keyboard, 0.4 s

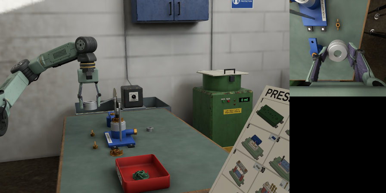R -241 246 1218, 0 100 0, -97 0 -24, 57. Base. Camera 370, -1 18 98, 100 3 0

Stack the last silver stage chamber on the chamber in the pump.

> d38 r61 s36 x9
